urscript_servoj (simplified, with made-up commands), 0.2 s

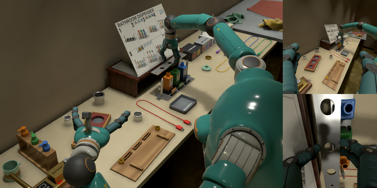R joints 105 82 -121 44 -51 75 -10, 488 -647 149, -1 -1 -100, -96 26 1, 38, tips 0 -28 145, 12 27 146, -12 27 146. L joints 31 61 26 109 -48 71 -125, 427 259 422, 28 -96 -7, -96 -29 5, 126, tips 0 75 145, 12 -74 147, -12 -74 147. Torso joints 451. Base. Camera 50 902 969, 31 -78 -54, -93 -37 0
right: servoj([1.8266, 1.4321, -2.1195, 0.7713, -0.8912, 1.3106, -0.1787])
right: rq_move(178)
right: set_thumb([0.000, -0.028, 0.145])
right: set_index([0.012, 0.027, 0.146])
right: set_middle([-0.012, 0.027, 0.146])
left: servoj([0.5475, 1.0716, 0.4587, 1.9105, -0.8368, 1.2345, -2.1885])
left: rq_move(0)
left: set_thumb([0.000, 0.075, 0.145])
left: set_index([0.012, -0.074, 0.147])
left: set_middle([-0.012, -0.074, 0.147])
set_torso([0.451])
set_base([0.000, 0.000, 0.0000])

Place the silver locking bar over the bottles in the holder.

right: servoj([1.8583, 1.4815, -2.1319, 0.8656, -0.9250, 1.2832, -0.1408])
right: rq_move(208)
right: set_thumb([0.000, -0.007, 0.138])
right: set_index([0.012, 0.011, 0.141])
right: set_middle([-0.012, 0.011, 0.141])
left: servoj([0.5456, 1.0712, 0.4607, 1.9122, -0.8364, 1.2345, -2.1879])
set_base([0.000, 0.000, -0.0002])
